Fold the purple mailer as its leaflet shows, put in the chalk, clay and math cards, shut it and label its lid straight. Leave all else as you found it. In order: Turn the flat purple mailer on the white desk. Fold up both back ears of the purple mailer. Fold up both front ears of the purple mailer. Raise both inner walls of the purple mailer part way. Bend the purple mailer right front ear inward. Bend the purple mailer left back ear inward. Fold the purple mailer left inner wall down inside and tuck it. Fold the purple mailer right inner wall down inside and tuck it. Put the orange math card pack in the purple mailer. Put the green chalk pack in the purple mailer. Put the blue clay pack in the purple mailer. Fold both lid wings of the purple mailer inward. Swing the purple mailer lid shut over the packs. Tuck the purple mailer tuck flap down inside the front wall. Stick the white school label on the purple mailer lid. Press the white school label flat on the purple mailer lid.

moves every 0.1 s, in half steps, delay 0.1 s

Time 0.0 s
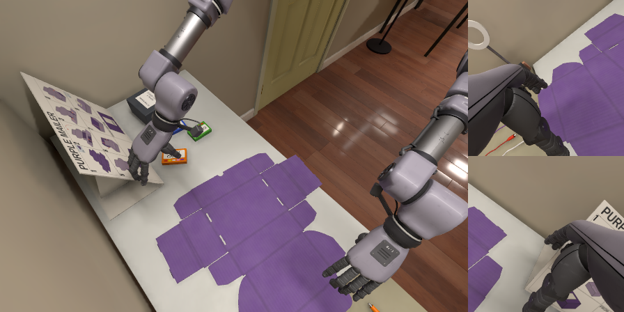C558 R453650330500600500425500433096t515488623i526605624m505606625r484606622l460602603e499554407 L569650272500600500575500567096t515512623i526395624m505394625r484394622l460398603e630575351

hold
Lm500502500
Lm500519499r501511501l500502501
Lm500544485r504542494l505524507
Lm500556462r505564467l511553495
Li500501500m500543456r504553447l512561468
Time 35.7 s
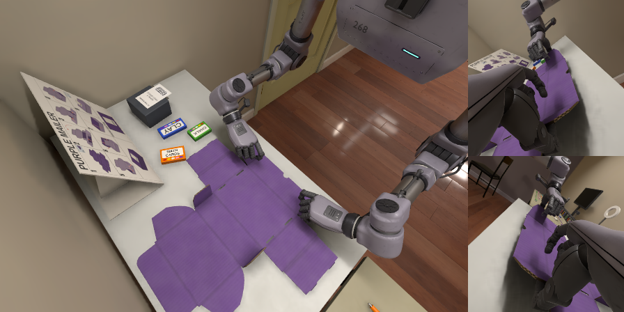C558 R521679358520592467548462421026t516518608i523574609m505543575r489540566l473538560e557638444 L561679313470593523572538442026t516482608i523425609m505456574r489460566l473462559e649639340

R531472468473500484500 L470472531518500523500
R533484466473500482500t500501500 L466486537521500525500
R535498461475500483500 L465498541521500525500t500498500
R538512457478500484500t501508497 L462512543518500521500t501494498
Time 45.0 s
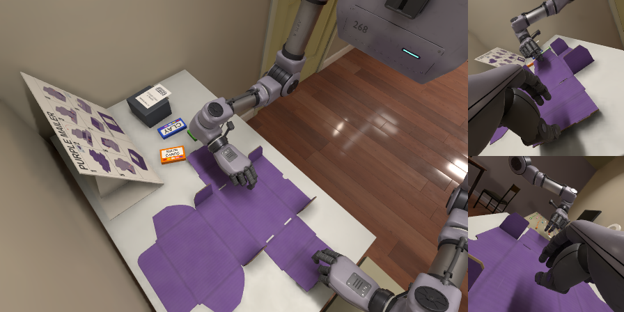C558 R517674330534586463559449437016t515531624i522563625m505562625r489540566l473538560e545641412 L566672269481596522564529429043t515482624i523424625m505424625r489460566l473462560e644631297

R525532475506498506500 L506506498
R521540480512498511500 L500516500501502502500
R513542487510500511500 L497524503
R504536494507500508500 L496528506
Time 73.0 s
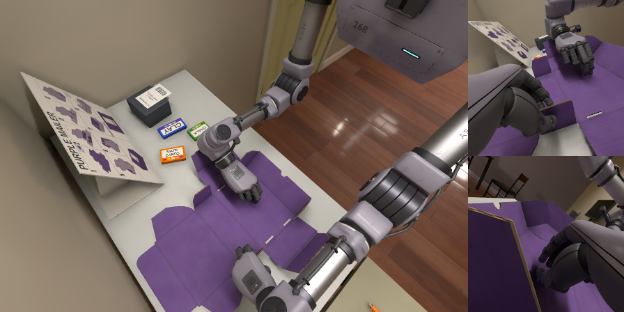C558 R520685325528591471563459434010t517537623i522562625m505563625r489540566l473538560e551639401 L518674276509592539571522433013t515467624i522438625m505439625r489460566l473463559e580612294

Rt496487503 Lt500500501i500502501m500503501r500500501
Rt496486503 Lt499502503m500502502l500500501
Rt496485503 Lt500499501i500503501m500503501
Rt496484503 Lt500496500i500505500m500505500
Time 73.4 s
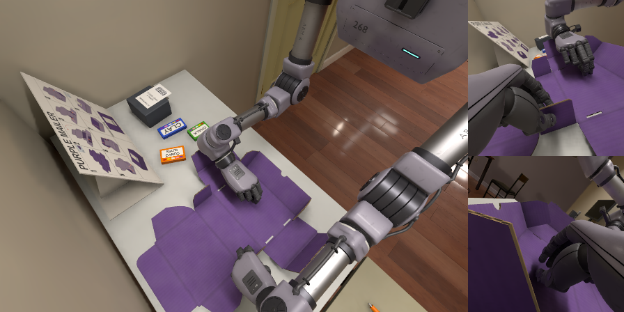C558 R520685324528591471563459434011t516536623i522562625m505563625r489540566l473538560e551639401 L518674276509592539571522433008t515465625i521441625m505443625r489460566l473462559e580612295

R503510501t496483503 Lt500494500i499506500m500505500
Rt495482503 Li499506500m500505500
Lt500493498i500503499m500503498r500500499
Rt495481503 Lt502483492i499507496m500508494r500500497l500500498
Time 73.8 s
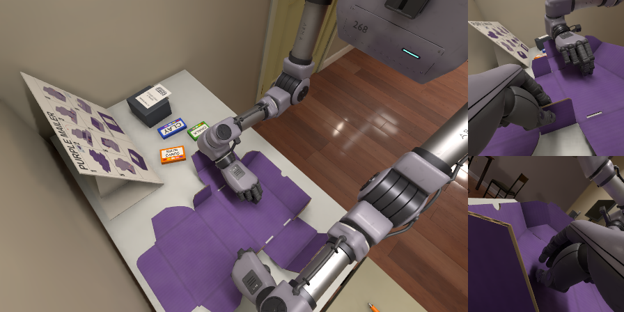C558 R520684324528591471563459434012t516536623i522562625m505563625r489540566l473538560e551639401 L518674276509592539571522433000t515462625i521446626m505447626r489460566l473462560e580612295

Rt495480503 Lt503473486i499512493m500513491
Rt495479503 Lt504472486i499513494m500514492r500500497l500500497
Rt494478503 Lr500500497
L500498500498500501500m500514492r500500497l500500498
Rt494477502 L506494504491502510500i499513494r500500497l500500498
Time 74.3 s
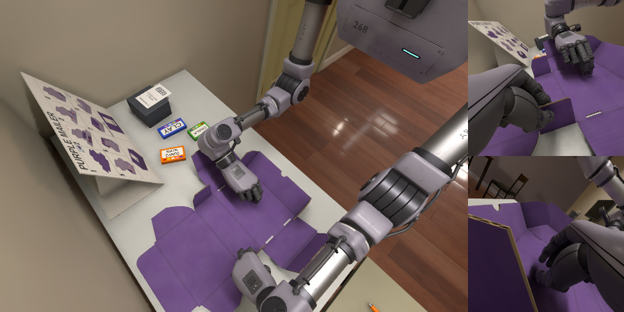C558 R521684324528591471563459434013t516535624i522562625m505563625r489540566l473538560e551639401 L519675276509592539571521432000t515459623i521447625m505447625r489460562l473462557e580612295

Rt494477502 L515490512482504521500r500500497l500500498
Rt494476502 L520488516477504527500
Rt494476502 L523488518477504527500r500499497l500499498
Rt494475502 L521492518477504527500
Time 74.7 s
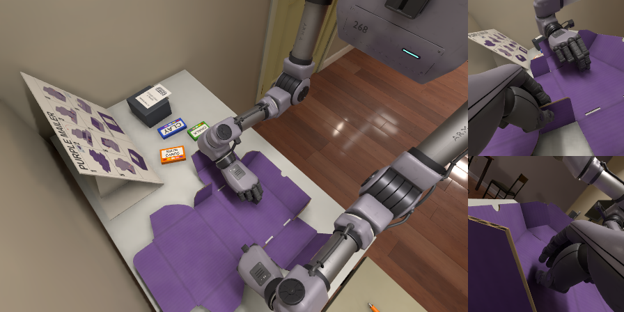C558 R521684324529591471563459434014t516534624i522562625m505563625r489540566l473538560e551639401 L521673278498596528566522428000t514459623i521447625m505447625r489460559l473462554e589624303

Rt493475502 L522494520477502527500
Rt493475502 L522496522479502526500r500499499l500499498
Rt493474502 L524498521479504526500
L524500519480504528500
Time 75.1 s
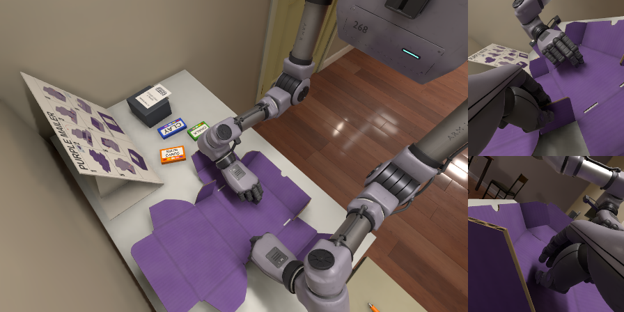C558 R521684324529591471563459434014t516533624i522562625m505563625r489540566l473538560e551639401 L524671281478597511560522423000t514459624i521447625m505447625r488459557l473461553e600633313

Rt492474502 L524502519480504528500t505474487r500498499l500499499
Rt492473502 L522504522477504527500
L522506522477504527500
L522508522480502528500
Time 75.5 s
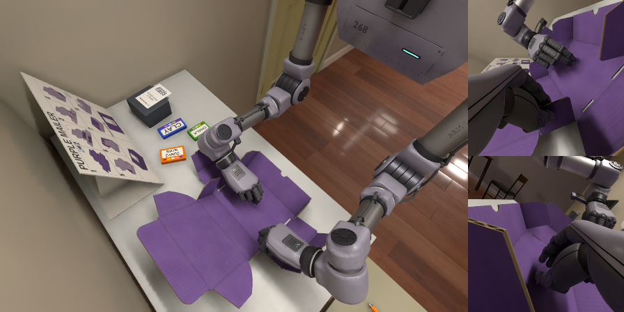C558 R521684324529591471563459434015t516533624i522562625m505563625r489540566l473538560e551639401 L528671284459591496553521418000t515459623i521447625m505447625r488457555l472460551e612639323

L521510518482502527500
L513506513489502517500
L506504506
hold
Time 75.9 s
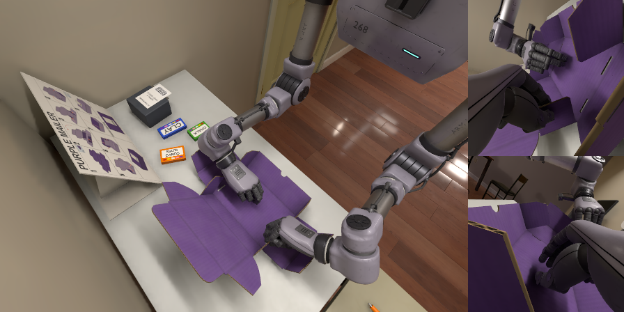C558 R521684324529591471563459434015t515532624i522562625m505563625r489540566l473538560e551639401 L531671287443581485549519415000t515459623i521447625m505447625r488457555l472460551e622641330

Rt492473501 L501502502
L501504504t505476489i499512495m500512493
L513508513501500497500t504480492i499510496m500510495
L522516522503498497500t504483494i499508497m500509496
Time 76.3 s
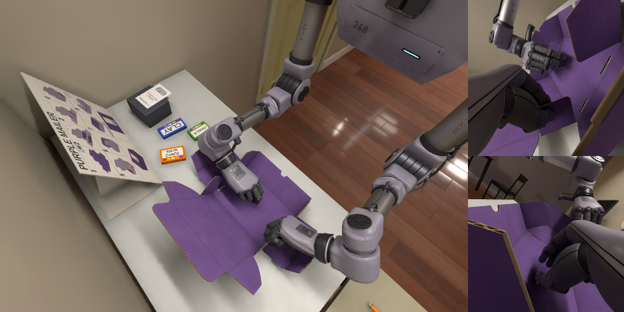C558 R521684324529591471563459434015t516532624i522562625m505563625r489540566l473538560e551639401 L531672287443581485548519414000t515459623i521447625m505447625r488457555l472460551e622641330

L520520527508492491500t504485494m500508496
Rt491474501 L515520526512488485500t504486495i499506498
L513524525515490482500t504487495m500507497
R498510505 L515526520515492482500i500505498
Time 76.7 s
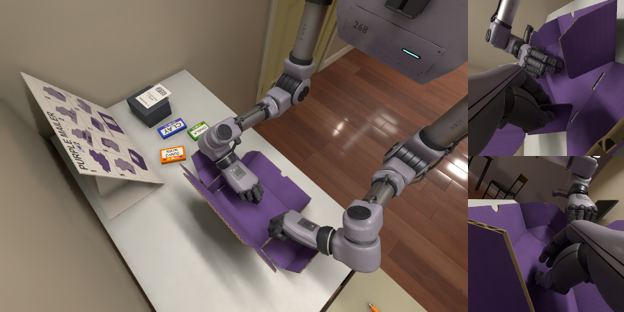C558 R521684324529591471563459434015t515532623i522562625m505563625r489540566l473538560e551639401 L535675292449585486555520419000t514460624i521447625m505447625r488457555l472460551e624641335

R497492503495500498500 L511518513511496488500t504488496m500506497
R494470506492500494500 L504510507
R484444520491500492500t496483501 Lt504489496
R477424531490500491500t503505501
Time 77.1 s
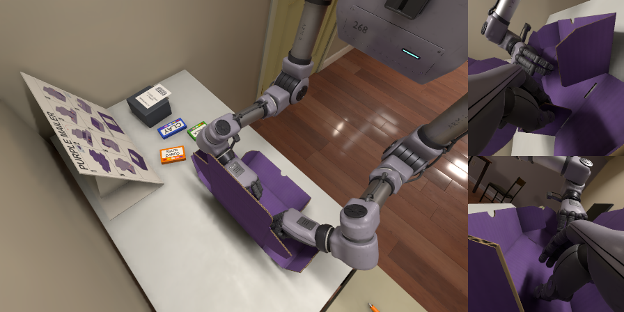C558 R520679325531589467562455435038t508510625i522562625m505563625r489540566l473538560e551640402 L537677294455589490558520421000t514460624i521447625m505447625r488457555l472460551e624641337

R477422539492500494500t507519500 L500506500
R481428543494502500500t507495500i500502500m500502500
R490444546498504507500t505510499i500503500m500503500 Lm500506498
R498460549501506515500t502509498
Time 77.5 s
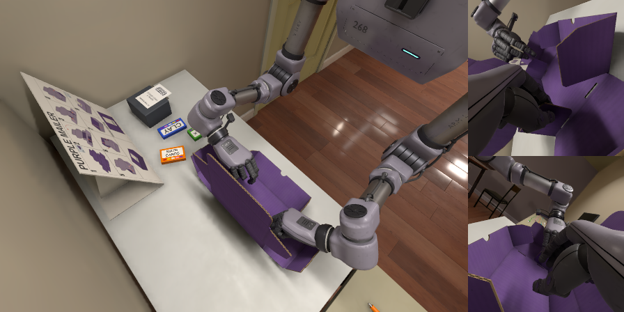C558 R515663333531587463560451437033t514515626i522563625m505563625r489540566l473538560e545641413 L537677294455589490558521421000t515460624i521447625m505447624r488457555l472460551e624641337

R504472554501508523500 Li500505498
R505482553503510528500t500507499
R508486554504510530500t500502500
R507488552506510530500
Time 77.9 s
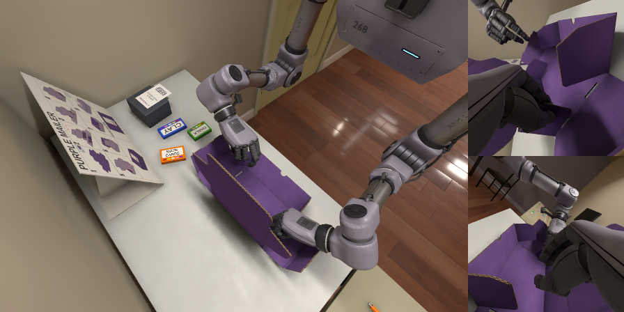C558 R515657344512592463564464432023t515528624i522565625m505565625r489540566l473538560e550641424 L537677294455589490558521421000t515460624i521446625m505447625r488457555l472460551e624641337

R505488547505510526500
R505490534503506520500
R503496520502502512500
hold
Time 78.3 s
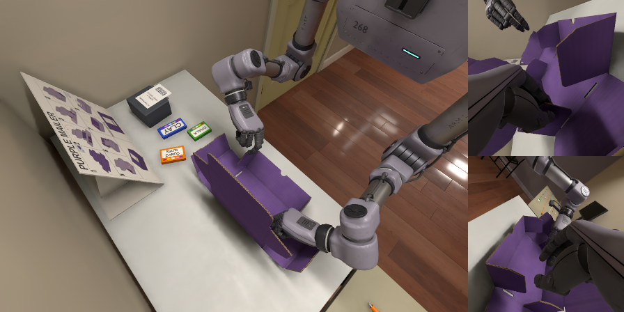C558 R515655353493593465565478427022t515528624i522565625m505565625r489540566l473538560e559641432 L537677294455589490558520421000t515460624i521446625m505447625r488457555l472460551e624641337

Lt504490497
hold
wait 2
R502502499
hold
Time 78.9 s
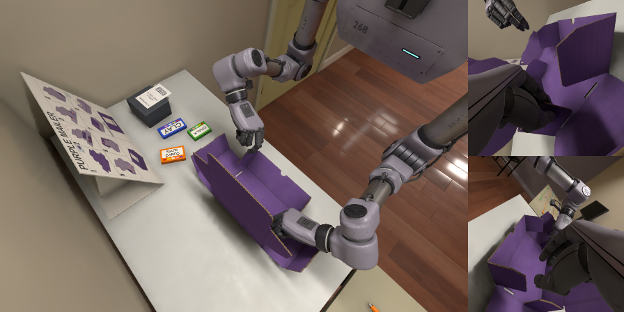C558 R515655353493594465565478427022t515528624i522565625m505565625r489540566l473538560e560640432 L537677294455589490558520421000t515460624i521446625m505447625r488457555l472460551e624641337

hold
hold
R501524502t500501500
R499548503t500505499i500498500m500498500r500500499l500500499
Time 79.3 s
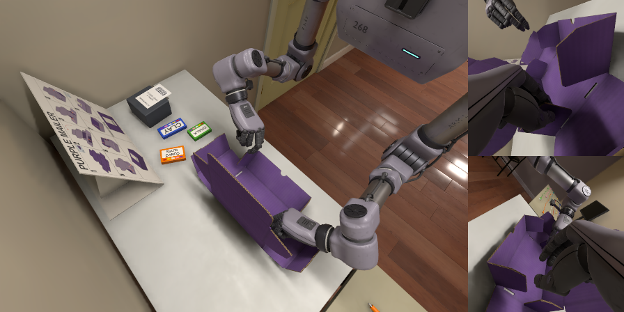C558 R515656353493594465565478427022t515528624i522565625m505565625r489540566l473538560e560641432 L537677294455589490558520421000t515460624i521446625m505447625r488457555l472460551e624641337

R499558503t500501500i500499500m500499500r500500501l500500499
R499554503500498500500t500502500i500499500r500499500
R501534502t500505499i500497499m500498499r500500499l500500499
Rt500501500i500499500m500499500r500500499l500500501
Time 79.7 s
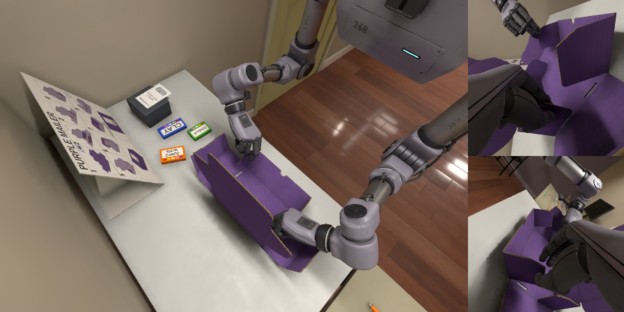C558 R515668354493594465566478428019t515530624i522564625m505564625r489540566l473538559e562640434 L537677294455589490558520421000t515460624i521446625m505447625r488457555l472460551e624641337

Rt500499500r500501500l500500501
Rt500499501r500500501
Rt500503500i500496500m500496500
Rt500504500
Rt500505500i500495500m500496500
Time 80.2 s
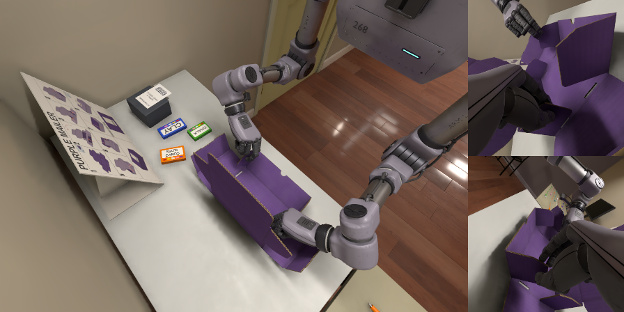C558 R515668354493594465566478428016t515532624i522563625m505563625r489540566l473538560e562640434 L537677294455589490558520421000t515460624i521446625m505447625r488457555l472460551e624641337

Ri500495500m500496500
Rt500504500i500495500m500496500
Rt500504500i500495500m500496500
Rt500504500i500495500m500495500
